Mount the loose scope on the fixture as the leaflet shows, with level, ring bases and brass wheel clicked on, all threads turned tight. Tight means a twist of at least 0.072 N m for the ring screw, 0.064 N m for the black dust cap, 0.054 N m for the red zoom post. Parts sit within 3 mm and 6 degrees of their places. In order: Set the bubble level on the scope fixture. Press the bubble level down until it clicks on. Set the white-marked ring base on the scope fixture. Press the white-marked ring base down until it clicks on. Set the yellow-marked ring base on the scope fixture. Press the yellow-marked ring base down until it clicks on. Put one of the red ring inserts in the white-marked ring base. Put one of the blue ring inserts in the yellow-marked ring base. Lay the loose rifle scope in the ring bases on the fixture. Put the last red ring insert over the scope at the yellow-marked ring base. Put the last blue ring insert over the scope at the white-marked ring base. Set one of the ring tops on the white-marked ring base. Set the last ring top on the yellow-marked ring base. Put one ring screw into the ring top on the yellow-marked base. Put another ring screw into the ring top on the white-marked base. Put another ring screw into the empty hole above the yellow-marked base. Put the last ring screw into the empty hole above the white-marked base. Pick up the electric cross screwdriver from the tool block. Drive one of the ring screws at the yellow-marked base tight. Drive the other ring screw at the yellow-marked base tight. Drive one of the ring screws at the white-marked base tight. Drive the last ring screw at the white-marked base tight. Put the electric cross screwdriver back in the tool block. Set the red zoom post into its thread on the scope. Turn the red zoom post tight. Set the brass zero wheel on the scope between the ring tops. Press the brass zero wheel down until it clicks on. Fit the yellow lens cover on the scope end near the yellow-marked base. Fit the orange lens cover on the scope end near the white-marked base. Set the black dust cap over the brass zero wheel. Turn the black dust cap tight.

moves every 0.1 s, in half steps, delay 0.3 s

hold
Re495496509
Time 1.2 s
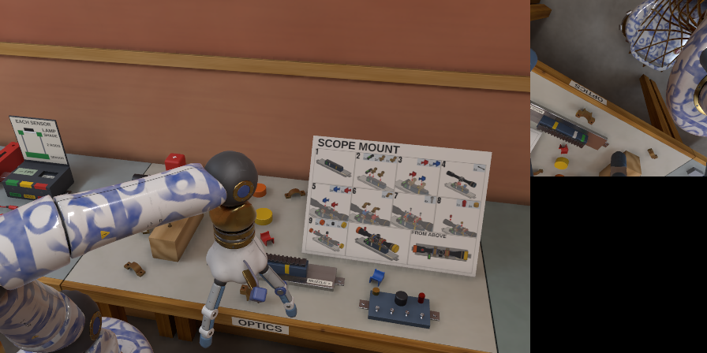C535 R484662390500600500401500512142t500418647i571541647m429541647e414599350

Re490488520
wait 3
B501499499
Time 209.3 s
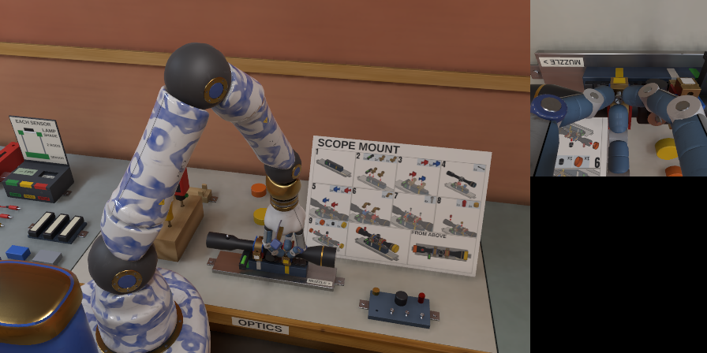C535 R505704466503600509427496568008t500487646i511506646m490505646e472576423

R500494500
R500482500
R500468507
R502456520t500499500i501501500
R505458526
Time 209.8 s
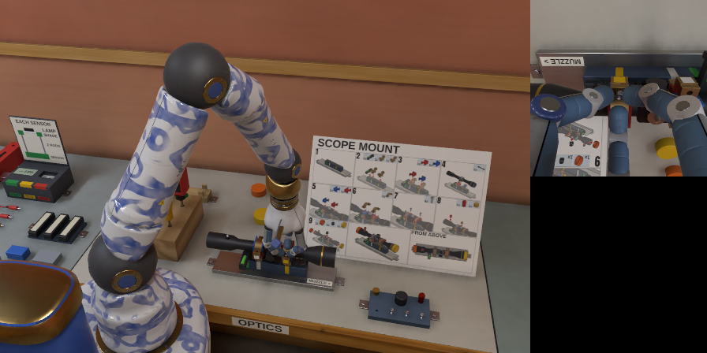C535 R505703466503600509427496568010t500486646i511506646m488507646e472576423

R506468525i501501500
R504480516
Ri501500500
hold
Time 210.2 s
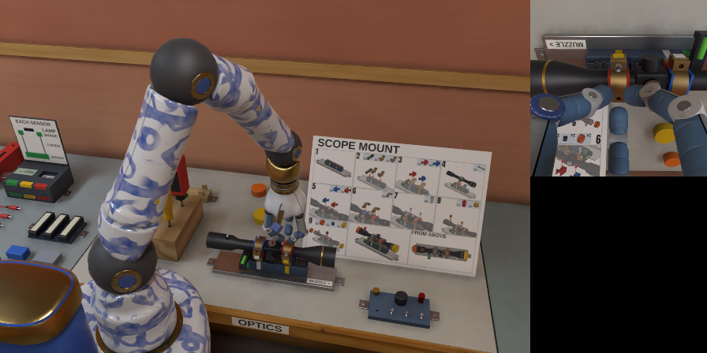C535 R505695470503600509427496568012t500486646i512507646m487507646e468573422

hold
R507486497500502500500t500499500m499501500
R517472492500506500500
R551472475499516502500
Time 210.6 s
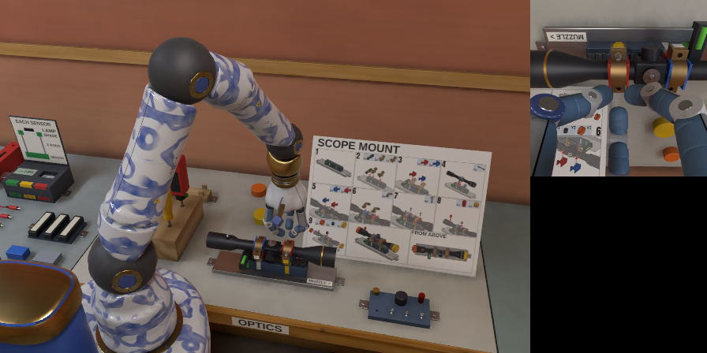C535 R506693472503600509427496568013t500486646i513507646m487507646e467573422

R585484456497526501500e532510482
R612494444497536501500e549520485
R620500437497544501500
R622500439496550502500
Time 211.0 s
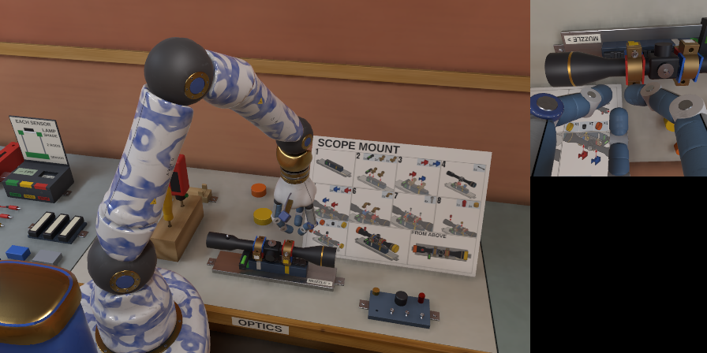C535 R513688468503600508432496574014t500485646i513507646m487508646e467573420

R623500437496552502500
R625500438496554502500
R625502438497556501500
R622504439497556501500
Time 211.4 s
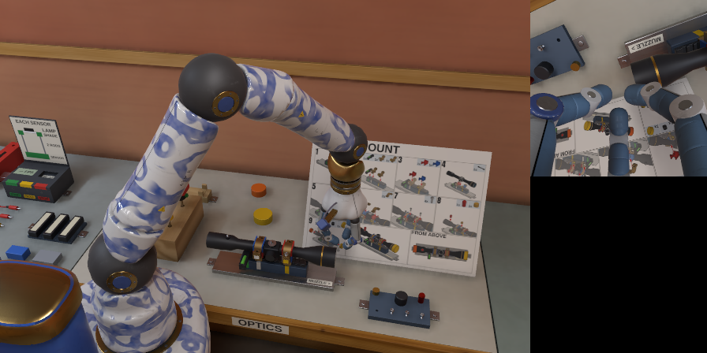C535 R538688456503600505460497592014t500485646i513507646m487508646e478578418

R619514439499556502500
R601548449499552502500
R577584463499546502500
R545608480499540502500
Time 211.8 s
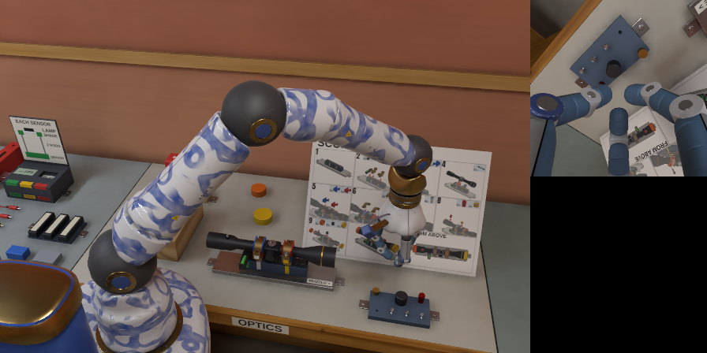C535 R564689442502600502499498600014t500485646i513507646m487508646e492588417

R518612494500532500500
R502590501498522499500
R498556503498512499500
R499526502
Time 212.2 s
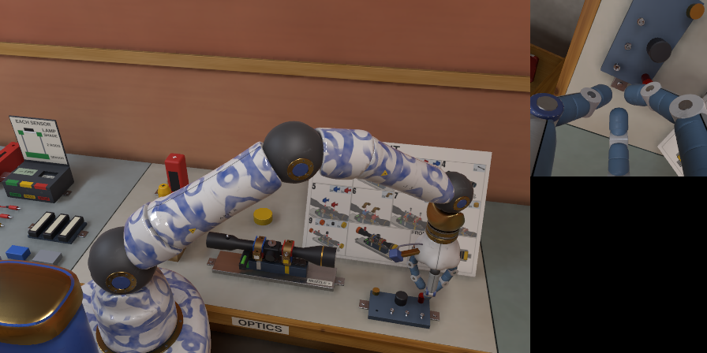C535 R578703435499600501528500596014t500485646i513507646m486508646e506606418

hold
hold
hold
hold
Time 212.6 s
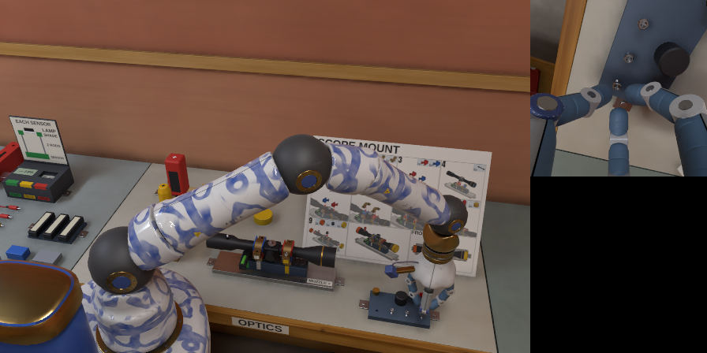C535 R578717435499600500538500592014t500485646i513507646m486508646e510613420

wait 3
R498512499500502500500
R497524498500504500500
R499530497
R501530498
R500518500
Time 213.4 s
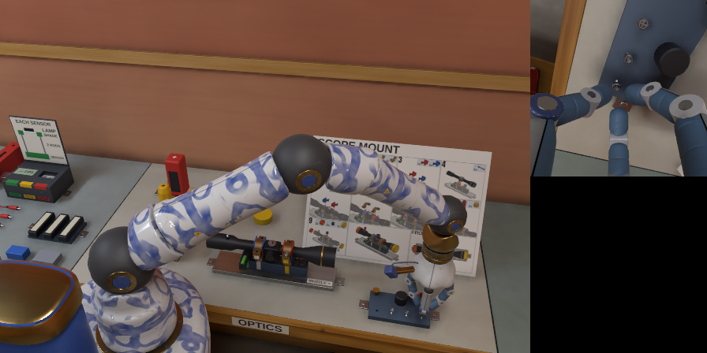C535 R578718435500600500539500592014t500485646i513507646m486508646e510613420

hold
hold
Rt500504500i496498500m504498500
hold
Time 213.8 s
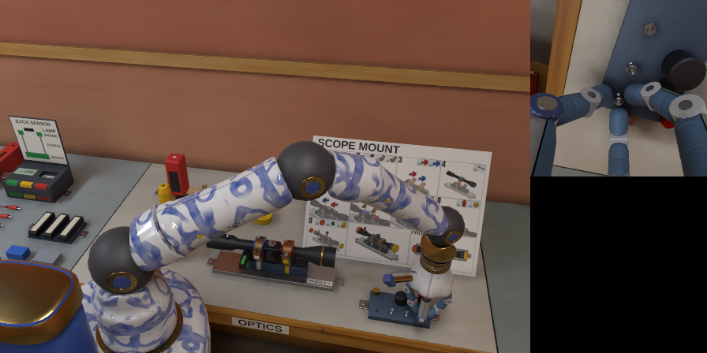C535 R578723435500600500540500592014t500485646i513507646m487508646e511616420

hold
Rt500504500i496498500m504498500
Ri496498500m504498500
Rt500501500i498499499m502499499
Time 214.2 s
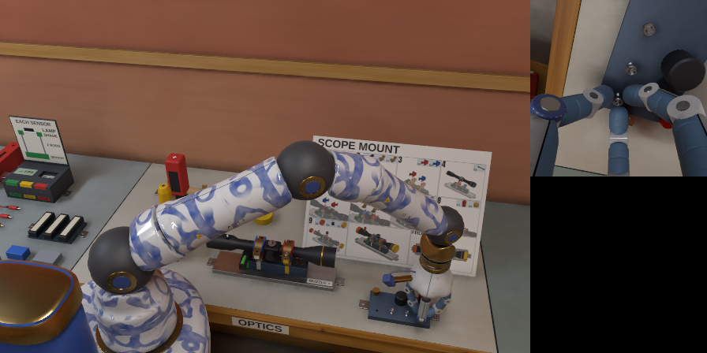C535 R578723435500600500540500592011t500486646i512506646m488507646e511616420

Rt500503498i494497496m506496496
Rt500505496i492495494m508495494
Ri492496495
Ri493497496m507496496
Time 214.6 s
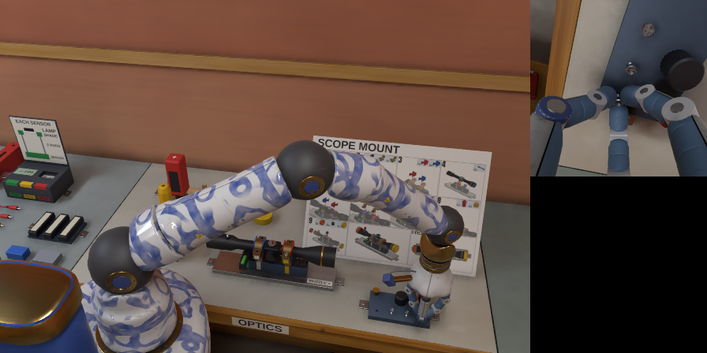C535 R578723435500600500540500592006t500489647i509505647m490506647e511616420

R500500500i494497497
hold
hold
hold
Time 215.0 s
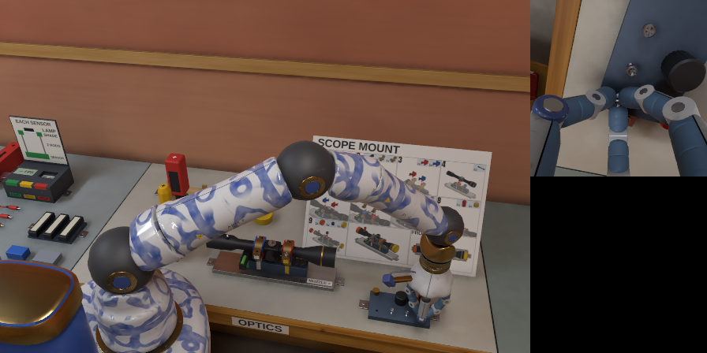C535 R578723435500600500540500592004t500489646i508504646m491505646e511616420

hold
hold
R500484500
R500462500500496500500
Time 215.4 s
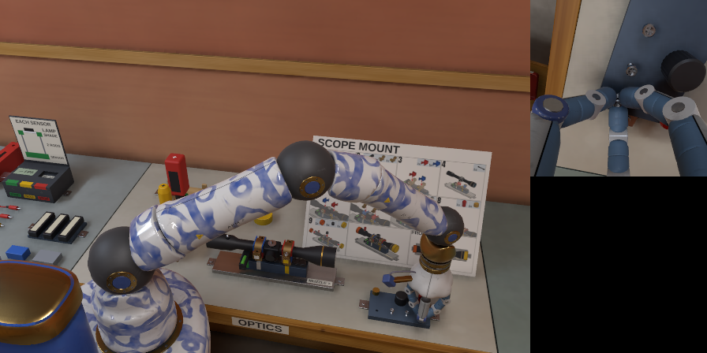C535 R578723435500600500540500592004t500489645i508504646m491505646e511616420

R498426499501490498500
R496398500501482498500
R482380506499474497500
R461386514498468499500
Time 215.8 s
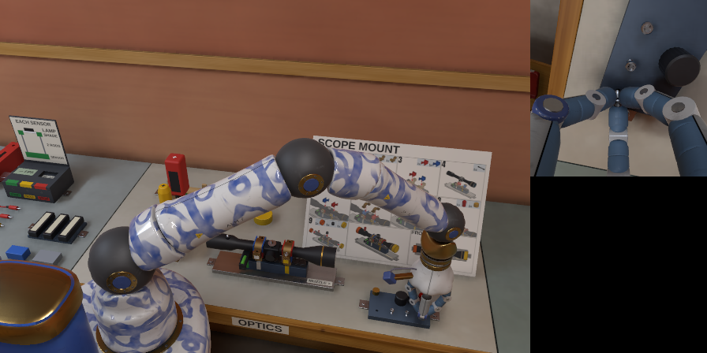C535 R578720435500600500539500592004t500489645i508504646m491505646e510614420

R427416531501464498500
R398454541501460498500
R379480548501456498500
R374496549500456500500
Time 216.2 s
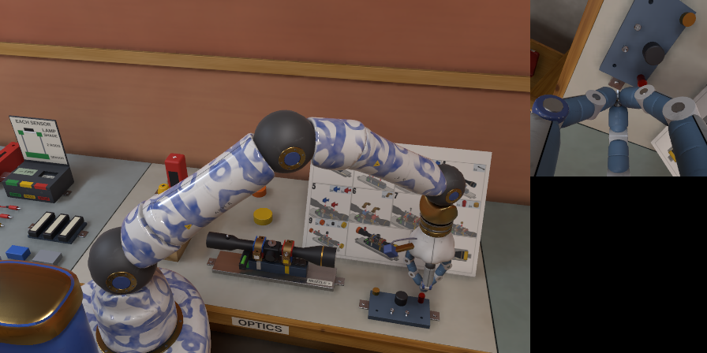C535 R574697437502600500522499598004t500489645i508504646m491505646e502599418

R373502551500454500500
R373502551501454498500
R374500549503454499500
R374500549503454499500
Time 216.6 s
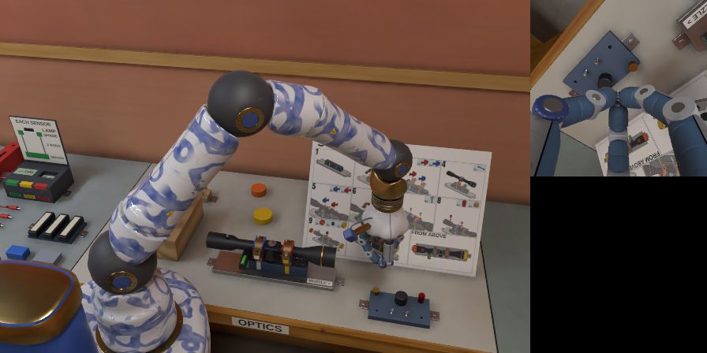C535 R554691444504600502496498600004t500489645i508504646m491505646e486583418

R374502549502456501500
R373502551502458501500
R375502550502462501500
R379504548502466501500t500505498i494495496
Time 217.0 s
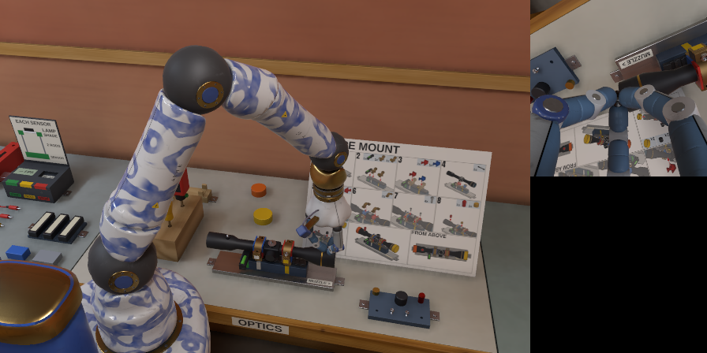C535 R524691456505600505459498591004t500489645i508504646m491505646e471574418

R398518541503472502500
R425532531503480502500
R461540518501488503500e523510516
R487538506501494503500e533512515
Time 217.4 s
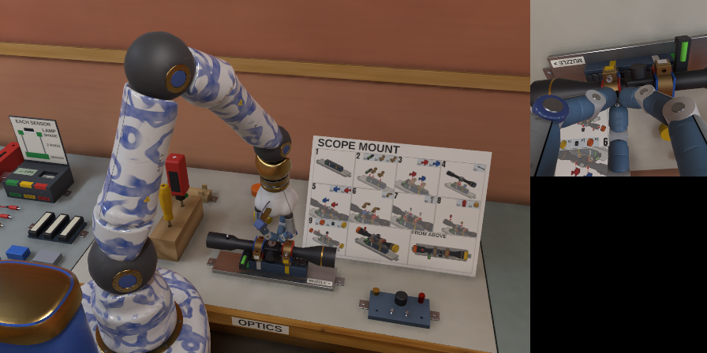C535 R498691466504600507435498576004t500489645i508504646m491505646e459570420

R499524502i494497497m506496497e523508509
R500508500e508502502
Re501500498
hold
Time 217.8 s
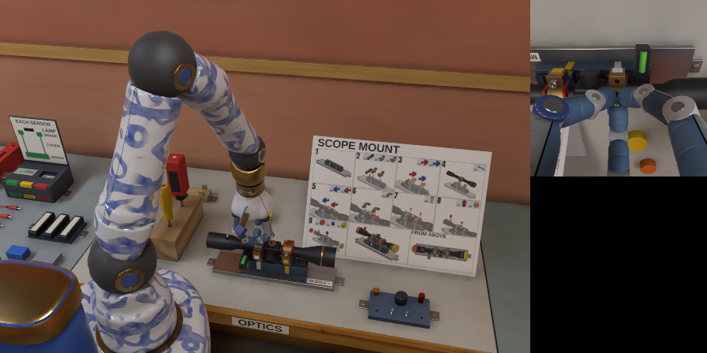C535 R487698470502600508428497569004t500489646i509503646m491505646e461571423

hold
R501504498
R502508497
R502510497
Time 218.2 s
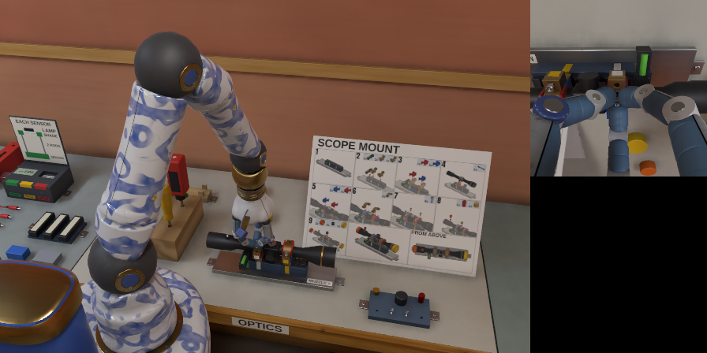C535 R487700470502600508427496569004t500489646i509504646m491505646e462572423

R498510499
R499508502
R501506503
R502504501i493498496m506495496
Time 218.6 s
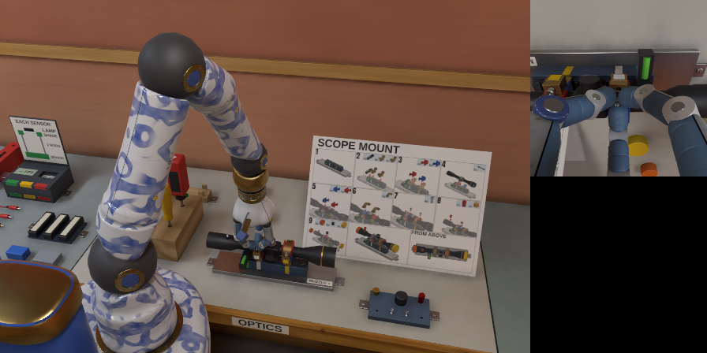C535 R488701470502600508427495569004t500489646i509504646m491505646e463572424

R500504500
hold
R500502500i495497497
R500504500
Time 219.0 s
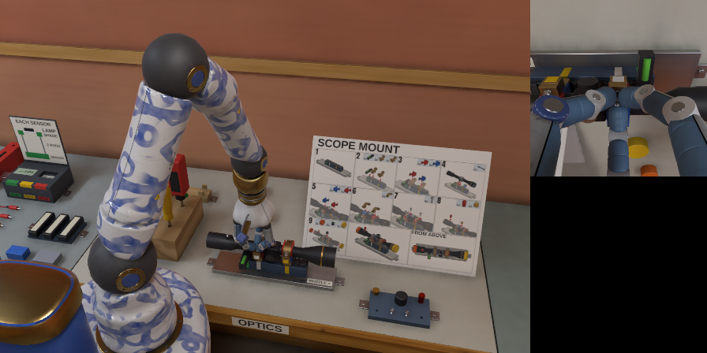C535 R488703470502600508427495569004t500489646i508504646m491505646e464573425

R500504500
hold
hold
Rt500504498i496497498m505498497
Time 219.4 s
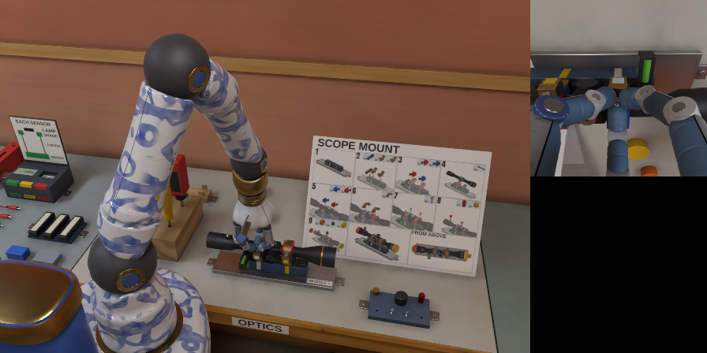C535 R487704470502600508427496569004t500489646i508505645m490504646e465573425

Rt500501499i499499499m502499499
Rt500499500i501500500m499500500
Rt500499500i501501500m499500500
Rt500498500i501501500m498501500
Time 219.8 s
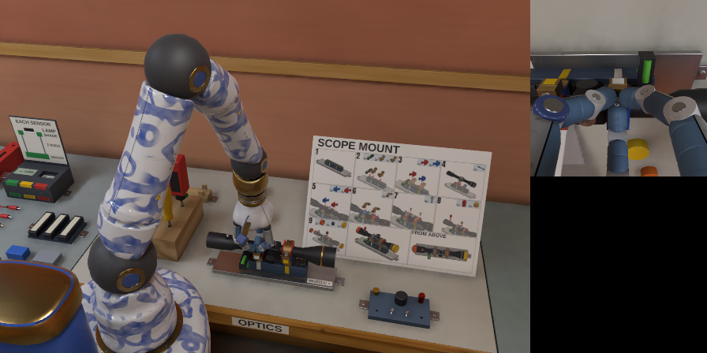C535 R487704470502600508427496569005t500489646i508504646m490504646e465573426

Rt500499500
hold
hold
R500498500m498501501
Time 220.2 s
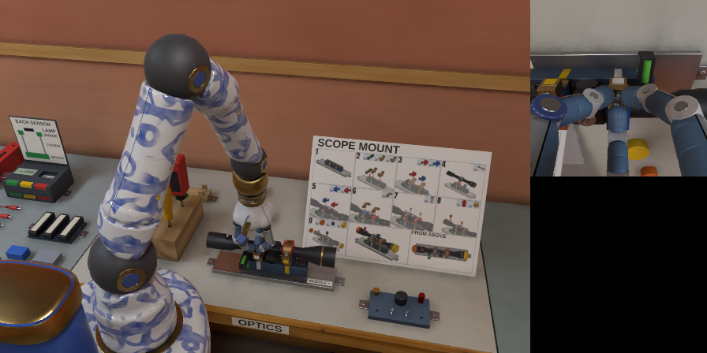C535 R487704470502600508427496569008t500487646i510505646m490505646e465573426

R500488500
R499476502
R502462513i502501500
R504454524t500499500m500501500
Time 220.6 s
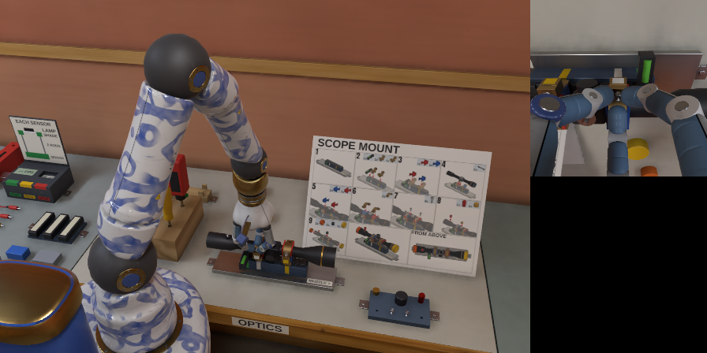C535 R487703470502600508427496569009t500486646i510505646m489505645e465573425

R506462525i502502500
R504476521500498500500i502501501
R502488513i501501501
Rm499501501
